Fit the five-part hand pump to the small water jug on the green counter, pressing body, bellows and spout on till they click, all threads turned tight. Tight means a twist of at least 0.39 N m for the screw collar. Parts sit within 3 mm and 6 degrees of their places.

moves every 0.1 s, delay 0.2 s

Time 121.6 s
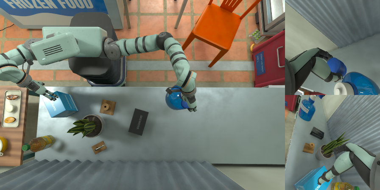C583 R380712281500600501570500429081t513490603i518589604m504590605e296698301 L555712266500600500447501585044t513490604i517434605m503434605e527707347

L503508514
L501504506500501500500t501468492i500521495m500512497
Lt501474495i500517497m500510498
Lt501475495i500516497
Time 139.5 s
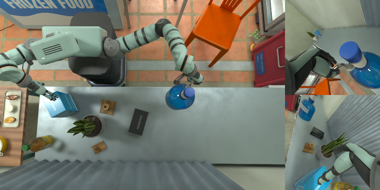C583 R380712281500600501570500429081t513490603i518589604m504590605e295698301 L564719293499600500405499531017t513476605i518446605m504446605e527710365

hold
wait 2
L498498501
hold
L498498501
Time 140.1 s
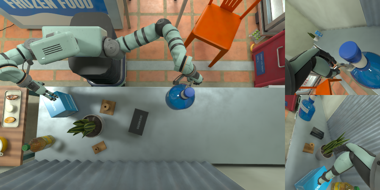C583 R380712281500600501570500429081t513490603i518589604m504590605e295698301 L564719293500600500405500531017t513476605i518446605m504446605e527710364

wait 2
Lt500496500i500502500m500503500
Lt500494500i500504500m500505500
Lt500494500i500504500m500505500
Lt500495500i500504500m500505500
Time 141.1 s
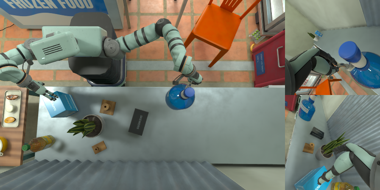C583 R380712281500600501570500429081t513490603i518589604m504590605e295698301 L564719293500600500405500531004t513468604i518452605m504452605e527710365

hold
L499501501
L499504501
L499506501
L499508501m500502500
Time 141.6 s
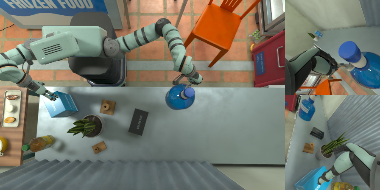C583 R380712281500600500570500429081t513490603i518589604m504590605e295698301 L563719293500600500405500531000t513465603i518454604m504453605e527710365

L500510500
L501511500
L501511500
hold
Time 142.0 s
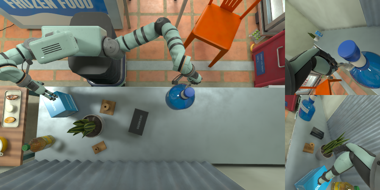C583 R379712281500600500570500429081t513490603i518589604m504590605e295698301 L563720293500600499405500530000t513464603i518453605m504452605e526710365

hold
L501503499i499502499m500502499
L501494500t500499500i500501500m500501500
L501486501t500501500i500499500m500499500
L502478505t500501500i501498500m500498500e502498490
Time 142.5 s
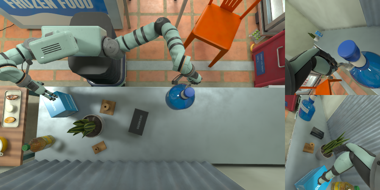C583 R379712281500600501570500429081t513490603i518589604m504590605e295698301 L563720293500600500405500531000t512464603i518453604m504452605e526710365

L509474515t500509501i500492500m500492500e502500493
L517474526t500516502i500487501m500488500e501500498
L524481533t500520501i500483501m500484500e500502503
L526488534t500521501i500482501m500483500e500504505
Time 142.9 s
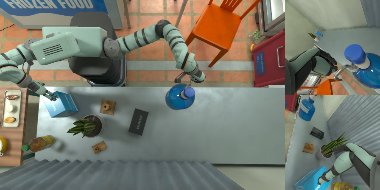C583 R380712281500600501570500429081t513490603i518589604m504590605e296698301 L566712295499600500405499531004t512466603i518450604m504450605e527710363

L520493527t500521500i500481500m500482500
L513496518t500520500i500482500m500482500
L506497509t501519499i500483499m500482500
Lt501514499m500487500
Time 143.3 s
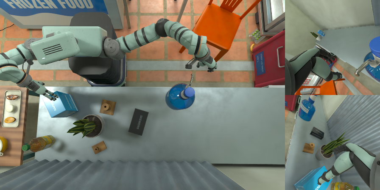C583 R380712281500600500570500429081t513490603i518589604m504590605e296698301 L576706309499600500405499531049t512490605i518428606m504429605e527711365

Li500495499
hold
Lt500501500
hold
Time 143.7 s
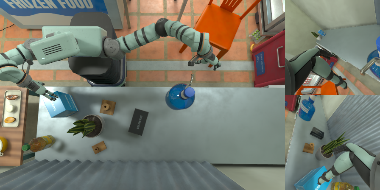C583 R380712281500600501570500429081t513490603i518589604m504590605e295698301 L578706311499600500405500531081t513510604i518411604m504411605e527711365

hold
hold
hold
hold
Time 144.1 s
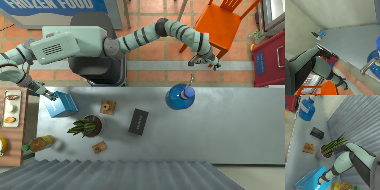C583 R380712281500600500570500429081t513490603i518589604m504590605e295698301 L578706311500600500405500531081t513511603i518411604m504411605e527711365

hold
hold
hold
hold
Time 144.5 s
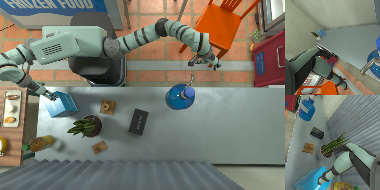C583 R380712281500600500570500429081t513490603i518589604m504590605e295698301 L578706311500600500405500531081t513511603i518411604m504411605e527711365

done
